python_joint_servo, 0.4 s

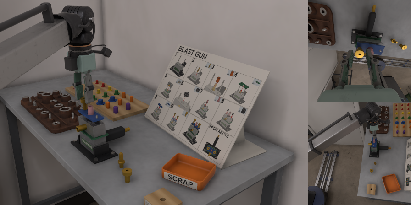R joints -34 99 266 266 0 -99 24, 867 541 166, 0 0 -100, 17 -99 0, 35. Torso joints 604. Camera 447 -315 522, 58 72 -37, 78 -63 1
arm.servo_j([-0.585, 1.732, 0.266, 0.266, -0.001, -1.731, 0.419])
arm.gripper.move(0.035)
torso.move(0.604)

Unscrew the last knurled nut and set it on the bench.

arm.servo_j([-0.585, 1.732, 0.266, 0.266, -0.002, -1.733, 1.536])
